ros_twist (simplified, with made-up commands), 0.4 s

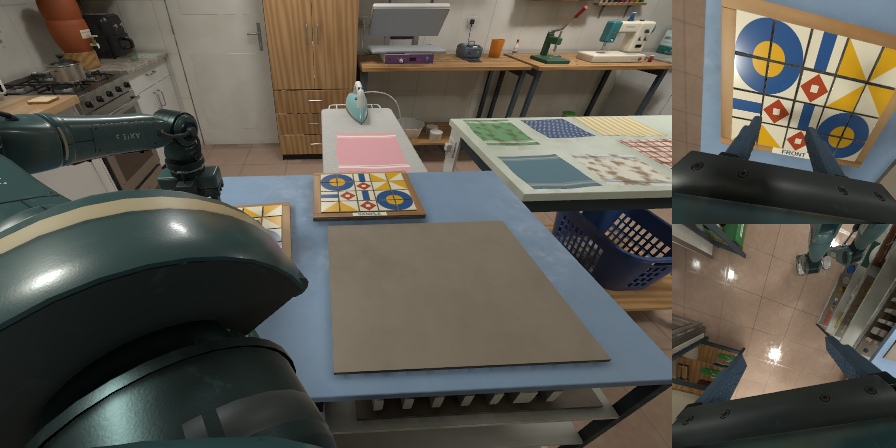R 299 -375 1241, 0 0 -100, 0 100 0, 110. L 151 688 992, -1 0 -100, 88 -48 -1, 60. Base. Head 55 38. Camera 79 71 1407, 45 65 -61, 82 -57 0

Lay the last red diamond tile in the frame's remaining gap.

right_twist: {linear: {x: 0.000, y: 0.000, z: 0.000}, angular: {x: 0.00, y: 0.00, z: 0.00}}
right_gripper: {position: 0.110}
left_twist: {linear: {x: 0.157, y: -0.126, z: 0.079}, angular: {x: 0.01, y: -0.01, z: -0.31}}
left_gripper: {position: 0.060}
cmd_vel: {linear: {x: 0.000, y: 0.000}, angular: {z: 0.000}}
head: {pan: 0.00, tilt: 0.00}
